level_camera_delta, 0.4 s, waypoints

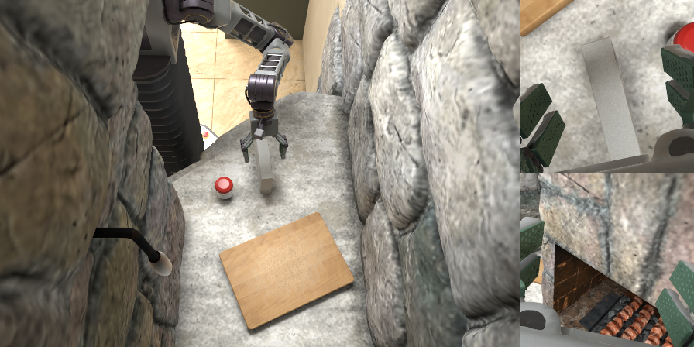R -696 539 687, 57 11 -81, -82 8 -57, 112. L 45 1076 582, 5 91 -42, -99 0 -12, 101. Camera 1245, 3 90 43, 100 -3 0

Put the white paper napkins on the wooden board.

R500500500 L510567482501500500455
